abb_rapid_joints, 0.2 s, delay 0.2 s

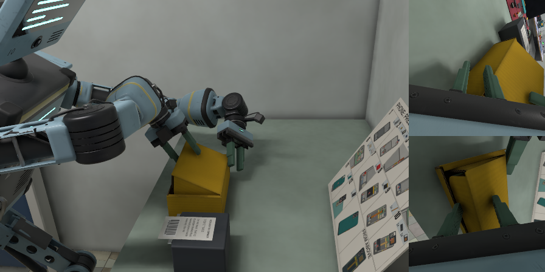R joints 130 1 -95 94 66 -88 9, 533 74 108, 52 -3 -86, 85 -7 52, 55. L joints 97 22 -48 52 106 -79 -26, 666 102 60, -2 -84 -54, -68 -39 62, 26. Torso joints 321. Base. Camera 670 -846 577, -9 91 -41, 100 7 -6
T_ROB_R: MoveAbsJ [129.9,0.9,-95.3,94.0,65.8,-88.0,8.8], vmax, fine, tool0;
T_ROB_R: g_MoveTo 54.7;
T_ROB_L: MoveAbsJ [96.7,21.8,-48.4,52.5,106.3,-79.3,-26.0], vmax, fine, tool0;
T_ROB_L: g_MoveTo 25.5;
Set_torso [320.8];
Set_base [0.0,0.0,0.0];

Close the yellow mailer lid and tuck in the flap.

T_ROB_R: MoveAbsJ [128.7,0.8,-90.3,85.4,79.6,-89.4,-1.0], vmax, fine, tool0;
T_ROB_R: g_MoveTo 57.7;
T_ROB_L: MoveAbsJ [96.7,21.9,-48.3,52.2,106.4,-79.5,-26.3], vmax, fine, tool0;
T_ROB_L: g_MoveTo 25.8;
Set_base [0.1,0.0,0.0];
